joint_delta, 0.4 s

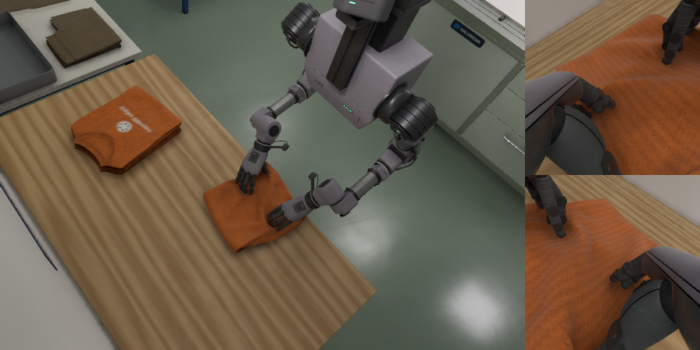R joints -39 -2 114 -153 43 153, 236 -80 24, -3 20 -98, 97 26 2, 96, tips 16 -13 123, 26 104 125, 5 108 125, -16 105 122, -40 102 103. L joints -38 -1 114 -153 44 154, 240 83 24, -4 -20 -98, -97 26 -1, 96, tips 15 11 123, 26 -103 125, 5 -108 125, -16 -108 122, -40 -102 103. Torso joints 554. Base. Camera 923 413 1362, -45 -31 -84, -74 65 16

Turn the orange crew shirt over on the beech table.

R495502498503500500500t499493497i500501500m500502500r499508498l500500500 L492503503506495498500t500501500i501497498m500501501r500496498l500499500
